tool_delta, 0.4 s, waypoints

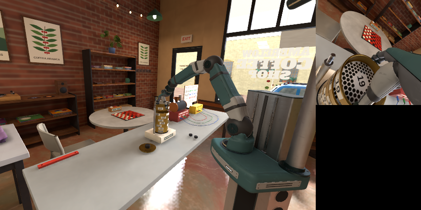R 42 278 1154, 0 100 0, -54 0 84, 96, tips 17 -25 117, 22 111 121, 4 110 124. Base. Camera 550, 1 22 97, 100 -4 0

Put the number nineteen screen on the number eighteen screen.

R499501516504500500500t496511503i498473506m501481502 B499500500
